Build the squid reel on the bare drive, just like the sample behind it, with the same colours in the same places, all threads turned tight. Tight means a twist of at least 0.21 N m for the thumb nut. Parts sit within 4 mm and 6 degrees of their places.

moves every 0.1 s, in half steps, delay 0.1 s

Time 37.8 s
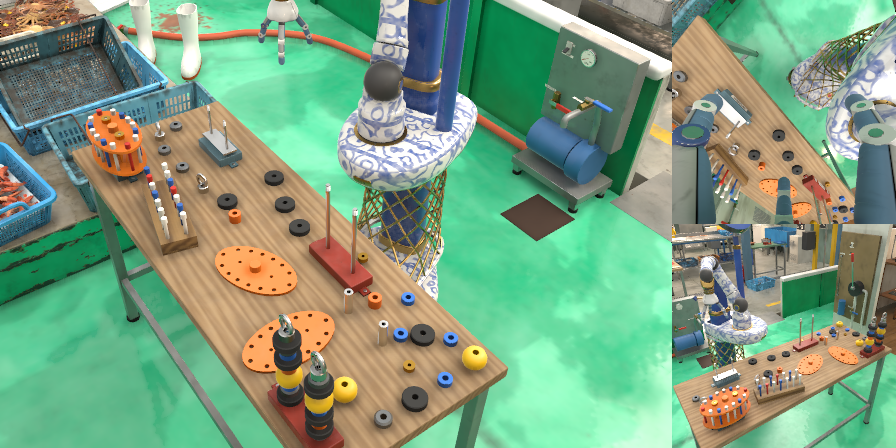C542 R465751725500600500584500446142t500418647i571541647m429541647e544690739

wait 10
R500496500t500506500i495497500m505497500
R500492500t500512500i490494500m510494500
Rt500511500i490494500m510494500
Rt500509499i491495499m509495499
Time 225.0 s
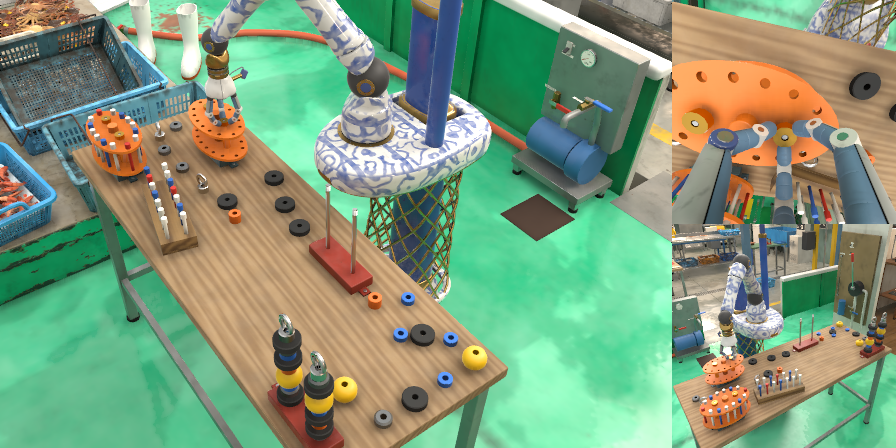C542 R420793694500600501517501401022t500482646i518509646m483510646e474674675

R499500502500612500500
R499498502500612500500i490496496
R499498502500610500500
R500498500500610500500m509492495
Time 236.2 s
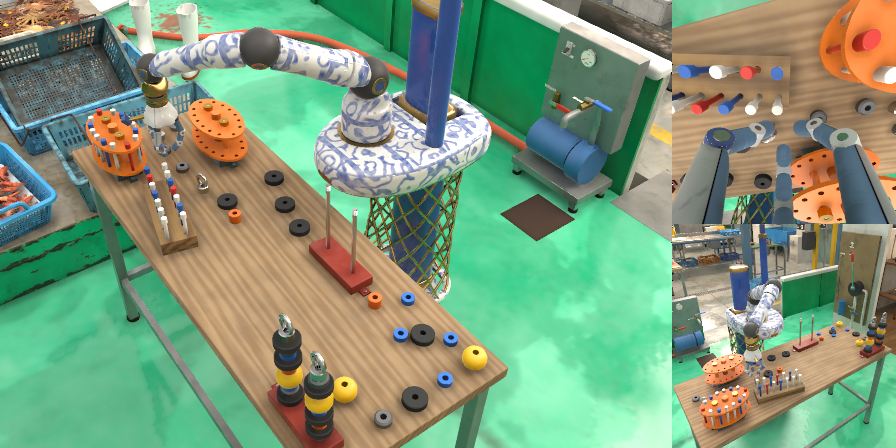C542 R383793656501600501515499599026t500479646i518510647m482510646e457703632

R487520490497508501500
hold
R500500500
hold
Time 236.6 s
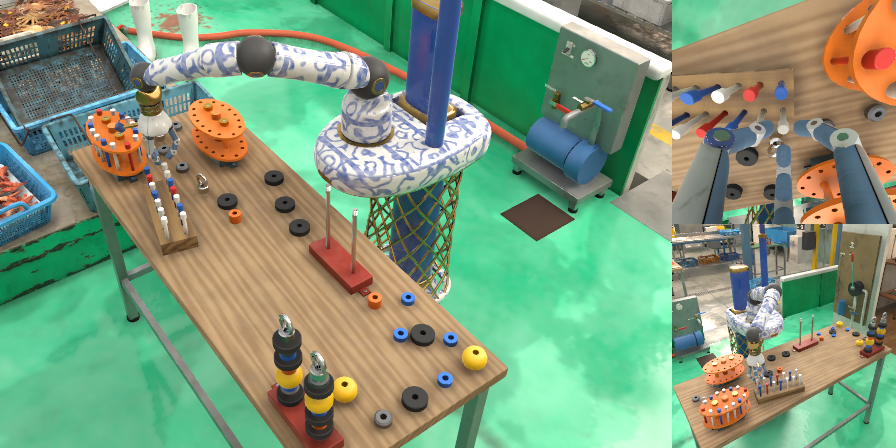C542 R381796654501600500520500598026t500479646i518511647m481510646e454708632

hold
R506514502t500501500i499499500m501500500
R510526502t500503499i495497498m504498498
R508534501t500501500i499499500m501500500
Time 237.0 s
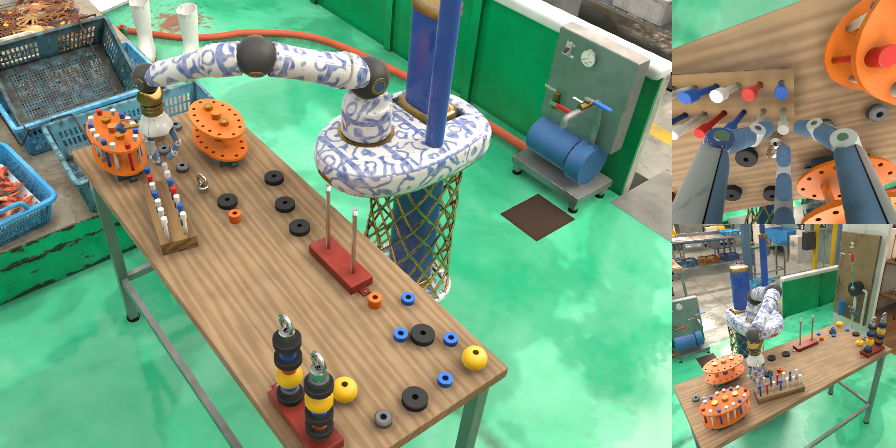C542 R382798654501600500520500598026t500479646i518510647m482510646e454708631

R504532500t500503499i495497498m504498498
R500520500t500499501i502501501m499501501
Rt500502500i497499499m502499500
R500500500t500499501i502502501m498501502
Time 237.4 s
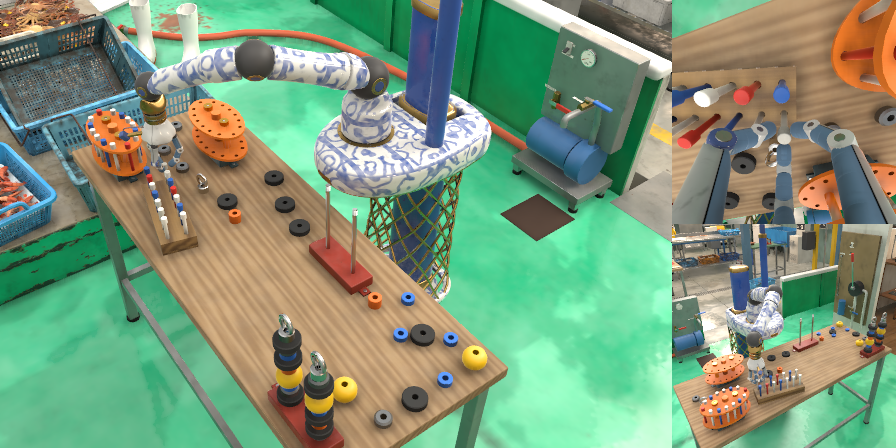C542 R382804654501600500520500598021t500481646i515509646m484509645e453710631

Rt500502501i499500501m500500501
Rt500504501i498498501m503498501
Rt500505500i497498500
Rt500506500i496497500m505497500
Rt500506500i495498500m505497500
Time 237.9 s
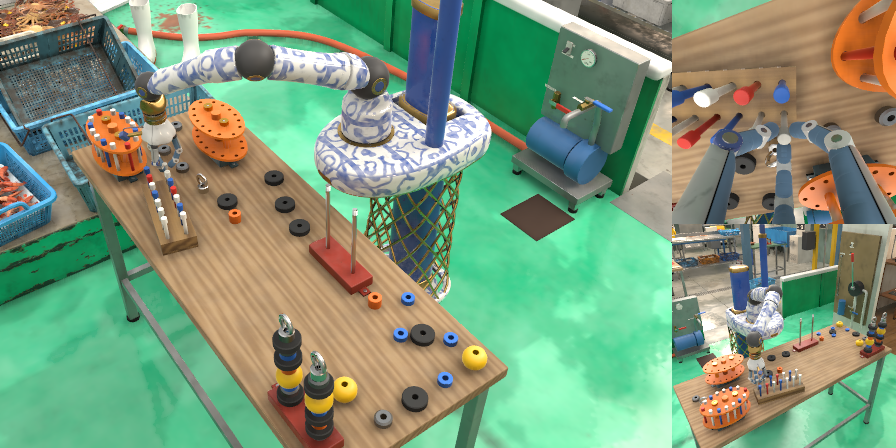C542 R382804654501600500520500598015t500485647i513508647m486508647e453710631

Rt500501499i499500499m502499499
Rt500510494i487493492m514492492
Rt500520488i476485482m525485481
Rt500526482i469481473m532481472
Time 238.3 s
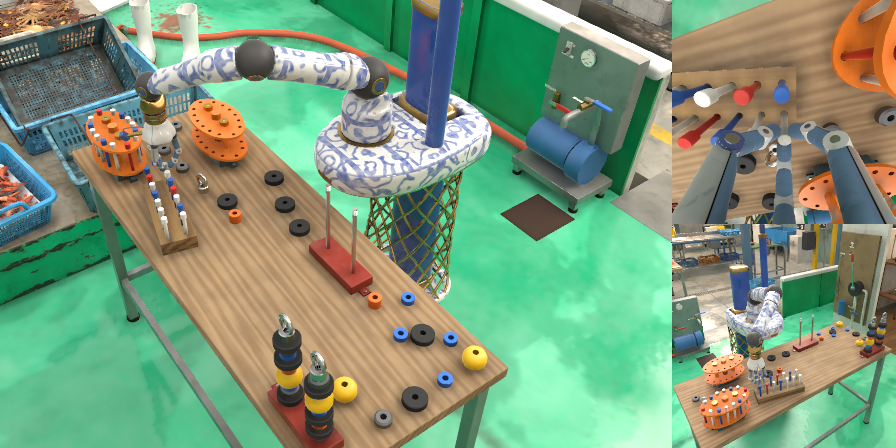C542 R382804654501600500520500598010t500488646i512507646m488507647e453710631

Rt500525483i469482474m531482473
Rm531482475
hold
Rt500524485
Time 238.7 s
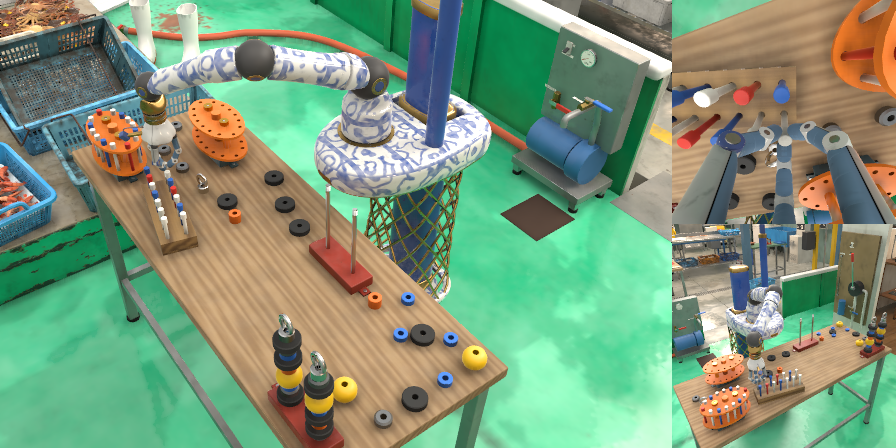C542 R382804654501600500520500598009t500489645i511507646m489507646e453710631

R500496500
R500482500
R499464502
R500438504
R503420514500498500500
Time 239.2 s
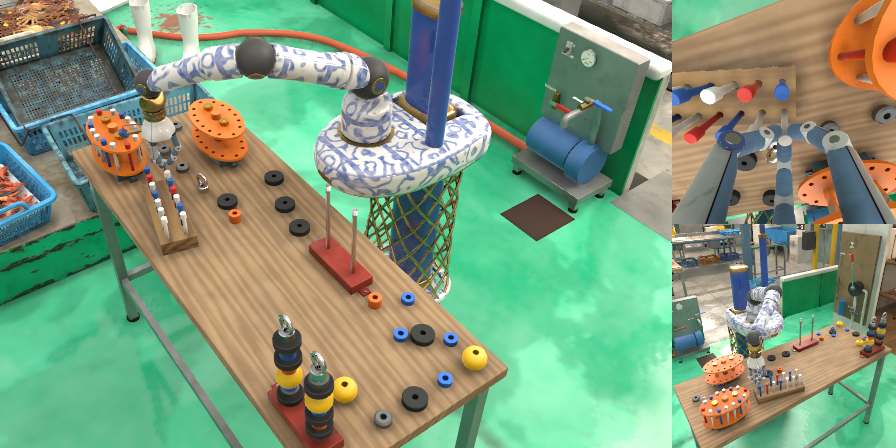C542 R382800654500600500520500598009t500489646i511507646m489507646e454708631

R509420541500496500500
R513434571500494500500
R516448590501492498500
R520458596501490498500e499476539
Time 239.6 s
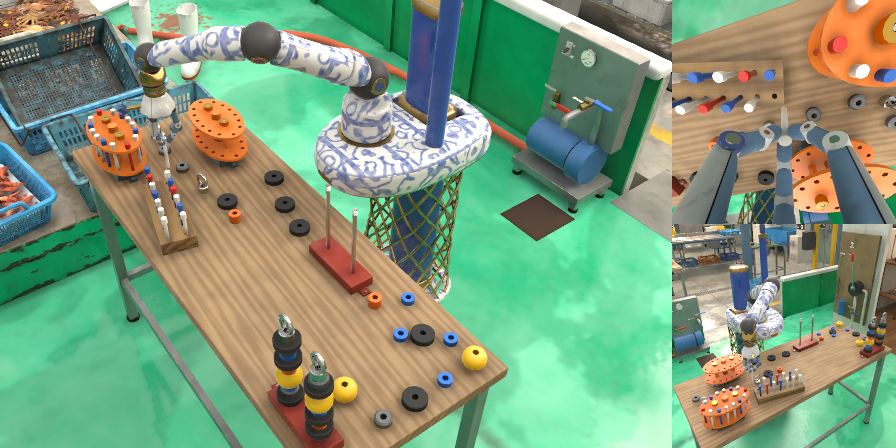C542 R384785662500600500518500598009t500489646i511507646m489507646e457700636

R519460597500492500500
R519460597500492500500
R519460597501492498500
R517460597503490499500
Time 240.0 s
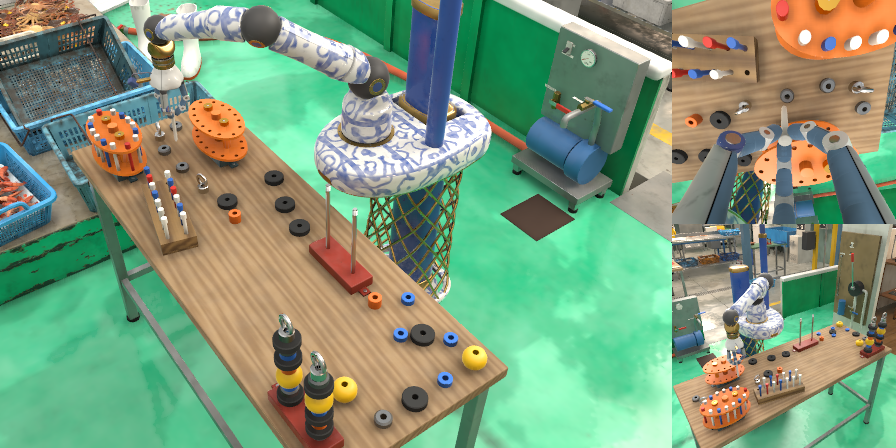C542 R388776682500600500511500599009t500489646i511507646m489507646e457694645

R519460597502490501500
R519460597500492500500
R518464595501492498500
R516472585501492498500
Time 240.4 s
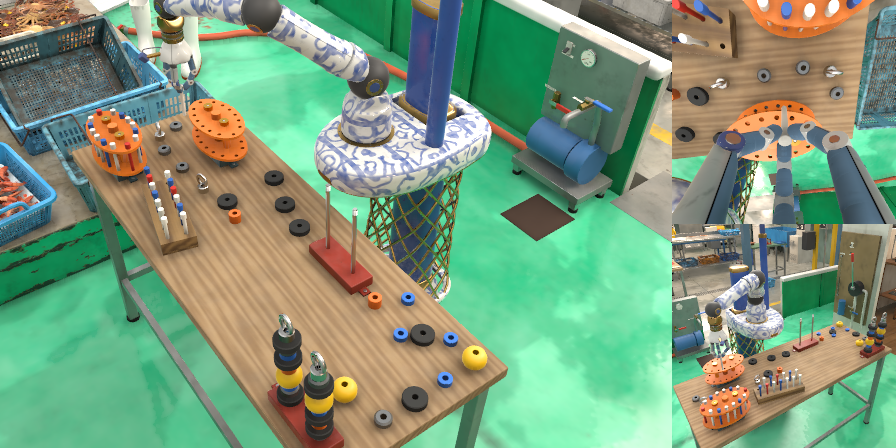C542 R392768702500600500505500600009t500489646i511507646m489507646e457691656

R513492562
R508508538
R504512517502498501500
hold
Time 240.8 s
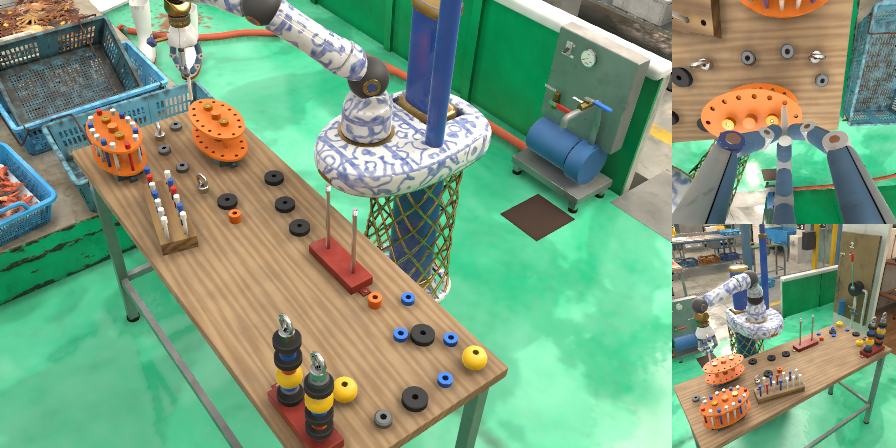C542 R395765716501600500501500600009t500489646i511507646m489507646e456691664

hold
hold
hold
R499514497
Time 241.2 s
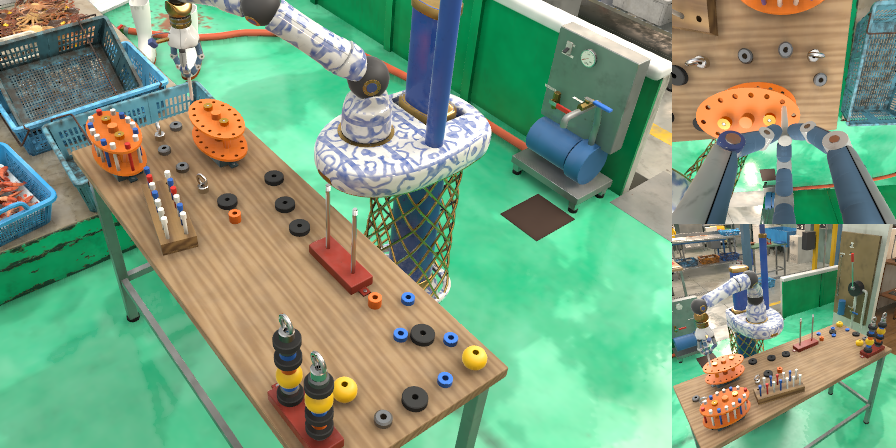C542 R395766717500600501500499600009t500489646i511507646m489507646e456691664

R498530495501500498500
R498540495
R499540497501500498500
R503546499e485520494
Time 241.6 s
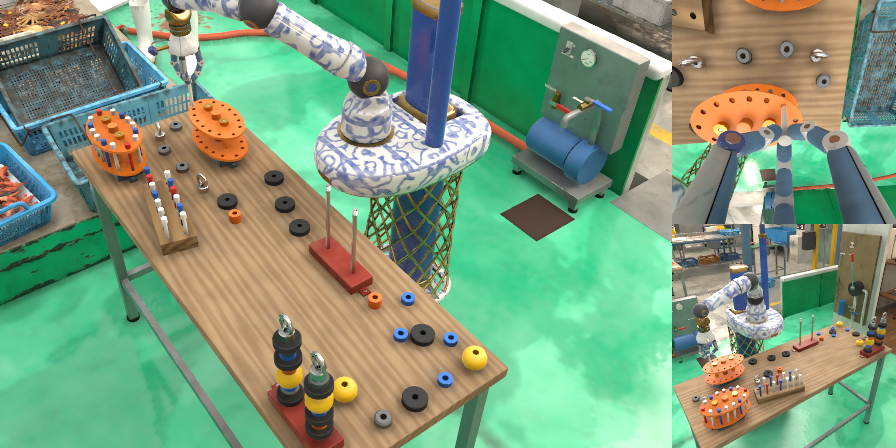C542 R394772716501600501500499600009t500489646i511507646m489507646e454693663

R502556501
R500566500
R502570501
R502558501m531483475
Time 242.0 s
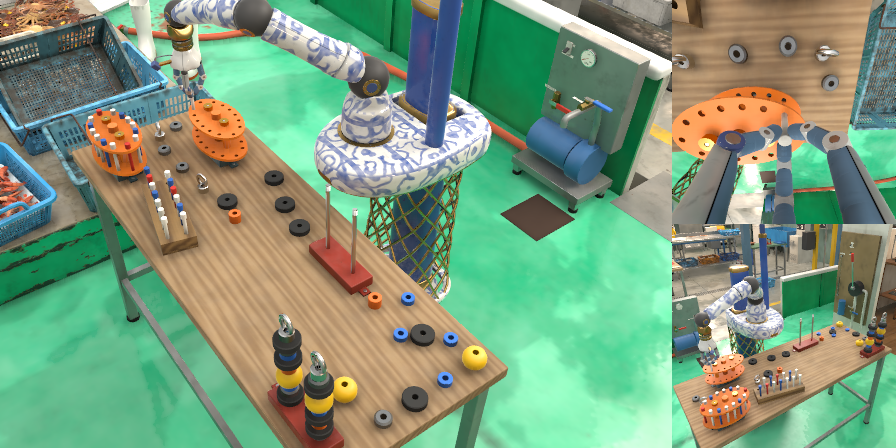C542 R395785716502600501500499600009t500489646i511507646m489507646e451698663

R502544501
R502532501
R500524500t500518489i476485482m525486482
R500514500t500506497i491495495m509495495
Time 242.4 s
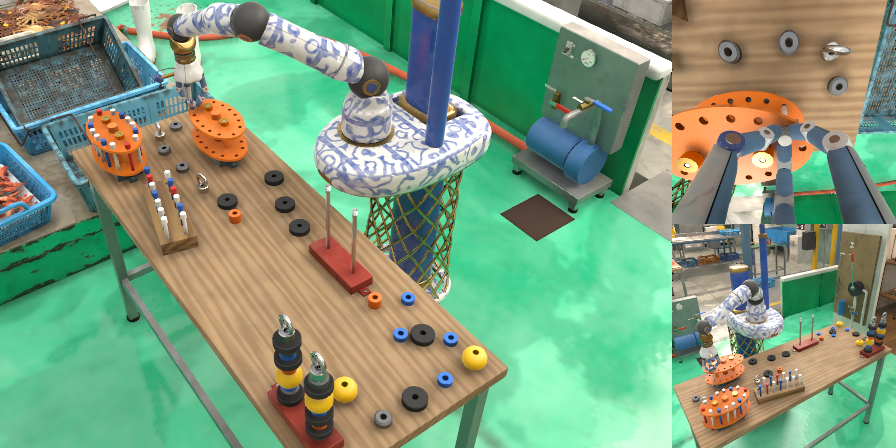C542 R395794716502600501500499600009t500489646i511507646m489507646e449702663

Rt500499500i500501500m499500500
Rt500499500i501501500m499501500
Rt500498500i501501500m499501500
Rt500498500i501501500m499501500
Rt500494500i505503500m495503500
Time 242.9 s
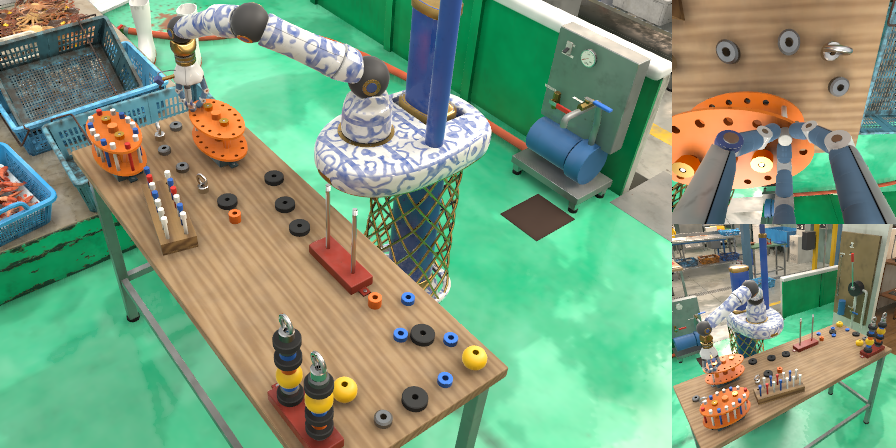C542 R395795716502600501500499600013t500487646i513508646m487508646e449702663

Rt500492500i506503500m494503500
Rt500491500i506503500m494503500
Rt500493501i503501501m497501501
Rt500495501i500500501m499500500
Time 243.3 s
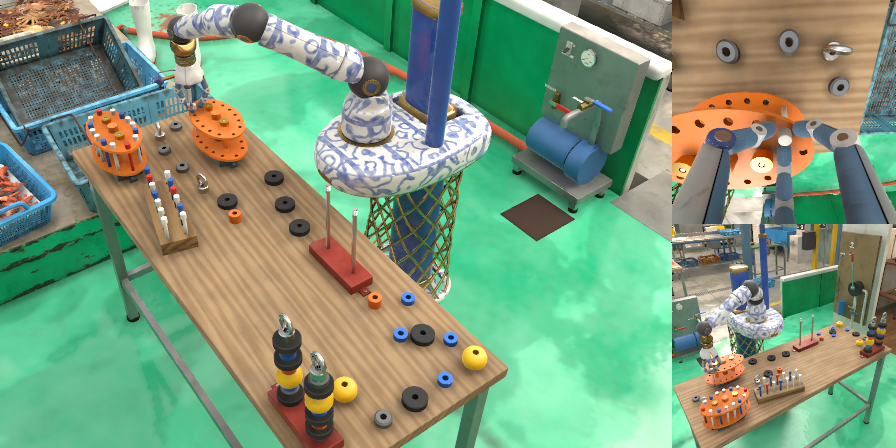C542 R395795716502600501500499600026t500480646i518511646m482511646e449702663

Rt500501500i496498499m504498499
Rt500508497i490494495m510494495
Rt500513495i484491491m516491491
Rt500510496i489493494m511493494
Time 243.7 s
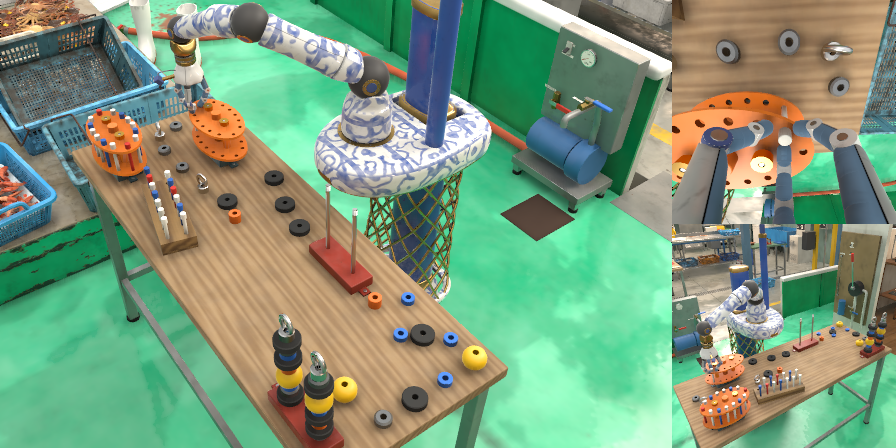C542 R395795716502600501500499600022t500479645i516509645m485509645e449702663

Rt500495503i507504503m492505504
R501498498t500489504i511507504m487508505
Rt500487504i513508504m485509505
Rt500493502i507504502m493504502
